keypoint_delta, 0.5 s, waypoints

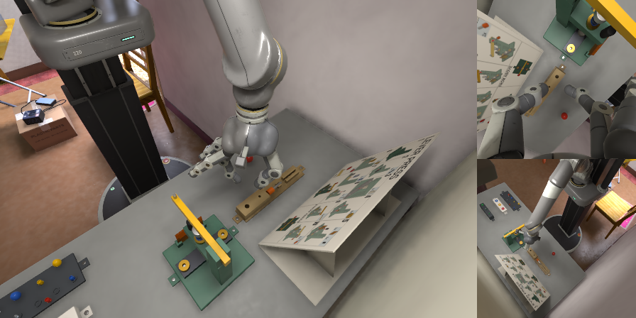R 23 482 347, -1 99 -11, -96 2 28, 30, tips 0 -28 176, 30 125 157, 0 25 178, -30 124 157. Camera 667, 0 76 64, 100 0 0

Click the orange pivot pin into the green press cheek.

R539579529525498529544497579t500500500i500500500m500500500r500500500
